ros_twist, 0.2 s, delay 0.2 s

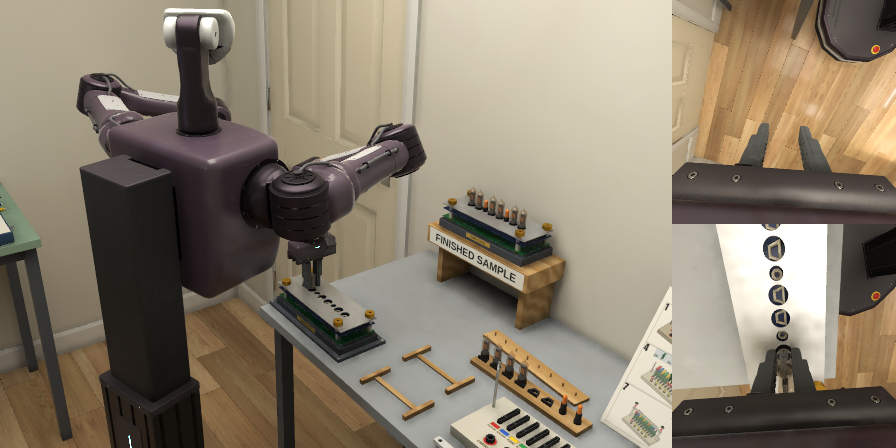R 405 44 889, 0 0 -100, -96 27 0, 17. L 428 393 962, 0 0 -100, -100 -1 0, 36. Base. Camera -716 -944 1741, 70 57 -42, 63 -77 1

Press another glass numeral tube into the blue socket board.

right_twist: {linear: {x: -0.002, y: 0.000, z: -0.028}, angular: {x: 0.00, y: 0.00, z: 0.00}}
right_gripper: {position: 0.008}
left_twist: {linear: {x: -0.002, y: -0.001, z: 0.001}, angular: {x: 0.00, y: 0.00, z: 0.00}}
left_gripper: {position: 0.036}
cmd_vel: {linear: {x: 0.000, y: 0.000}, angular: {z: 0.00}}
